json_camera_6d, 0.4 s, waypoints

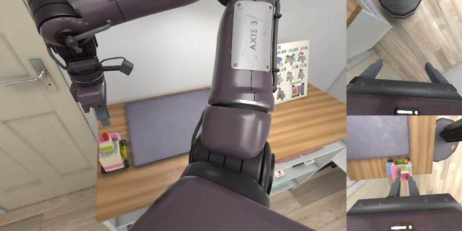R -189 8 445, 0 73 69, 30 65 -69, 19. L -442 267 306, 0 73 68, -45 61 -65, 110. Base. Head -63 43. Camera 545, 0 -73 -68
{"right": {"position": [-0.189, 0.008, 0.445], "rotation": [0.954, -0.202, 0.221, 0.299, 0.655, -0.694], "gripper": 0.019}, "left": {"position": [-0.442, 0.267, 0.306], "rotation": [0.891, 0.312, -0.331, -0.455, 0.608, -0.651], "gripper": 0.110}, "base": [0.000, 0.000, 0.000], "head": [-1.098, 0.752]}

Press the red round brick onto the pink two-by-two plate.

{"right": {"position": [-0.156, -0.025, 0.459], "rotation": [0.954, -0.199, 0.223, 0.298, 0.652, -0.697], "gripper": 0.081}, "left": {"position": [-0.441, 0.266, 0.306], "rotation": [0.891, 0.312, -0.332, -0.455, 0.607, -0.651], "gripper": 0.110}, "base": [0.000, 0.000, 0.000], "head": [-1.098, 0.752]}
